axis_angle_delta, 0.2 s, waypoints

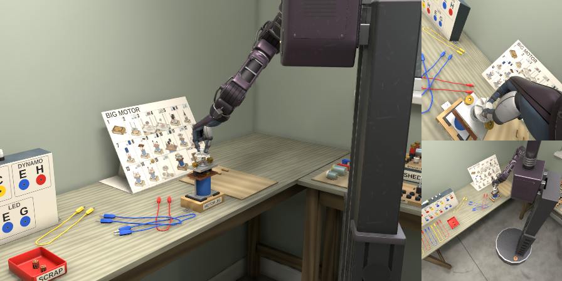R 364 -278 185, 0 3 -100, 94 -34 -2, 4, tips 13 28 105, 13 52 105, 6 38 53, -8 36 47, -18 35 43. Base. Camera 84 1118 599, 17 -95 -26, -98 -18 0

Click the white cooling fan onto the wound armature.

position: 0.0 0.0 -0.6; rotation: -0.80 -0.28 -0.53 0.1; gripper: 0.0; thumb: 0.1 1.4 -0.4; index: 0.2 -1.4 -0.5; middle: 0.0 -0.1 0.1; ring: 0.0 -0.1 0.0; little: 0.0 0.0 0.0
base: 0.0 0.0 0.0
